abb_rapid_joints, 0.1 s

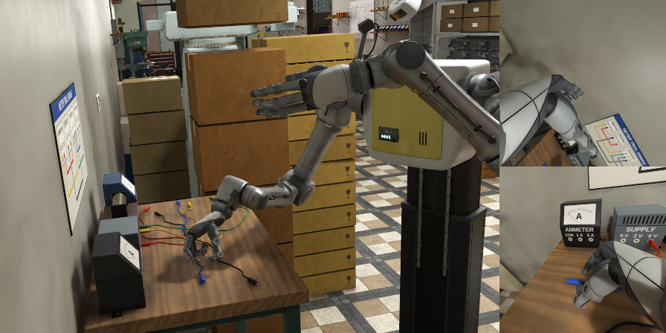R joints 2 29 -12 114 15 -58 73, 611 -311 42, 35 53 -77, 83 -56 -2, 12, tips 16 31 122, 18 71 124, 7 47 80, -11 44 72. L joints 59 44 -17 108 -119 59 -66, 646 21 540, 19 -98 -8, -95 -20 24, 104, tips 9 10 133, 25 -112 135, 7 -113 135, -11 -113 131. Torso joints 796. Base. Camera 1360 723 656, -65 -72 -27, -73 68 -6
T_ROB_R: MoveAbsJ [2.1,28.7,-11.7,113.6,14.9,-57.9,72.9], vmax, fine, tool0;
T_ROB_R: g_MoveTo 11.8;
T_ROB_R: Set_thumb [16.4,30.8,122.1];
T_ROB_R: Set_index [18.0,70.9,123.9];
T_ROB_R: Set_middle [6.7,46.6,80.3];
T_ROB_R: Set_ring [-10.7,43.6,71.8];
T_ROB_L: MoveAbsJ [58.9,44.2,-17.4,108.2,-119.4,58.6,-65.6], vmax, fine, tool0;
T_ROB_L: g_MoveTo 103.7;
T_ROB_L: Set_thumb [8.8,9.9,133.1];
T_ROB_L: Set_index [24.9,-112.5,134.8];
T_ROB_L: Set_middle [6.5,-112.5,135.3];
T_ROB_L: Set_ring [-11.4,-113.2,131.3];
Set_torso [796.2];
Set_base [0.0,0.0,0.0];

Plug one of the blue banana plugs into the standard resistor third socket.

T_ROB_R: MoveAbsJ [2.5,30.8,-12.8,111.5,19.2,-53.4,69.0], vmax, fine, tool0;
T_ROB_R: g_MoveTo 11.9;
T_ROB_R: Set_thumb [16.9,30.6,122.1];
T_ROB_R: Set_index [18.2,71.1,123.6];
T_ROB_R: Set_middle [6.7,46.8,80.5];
T_ROB_R: Set_ring [-10.7,43.4,72.0];
Set_base [0.0,-0.1,0.0];
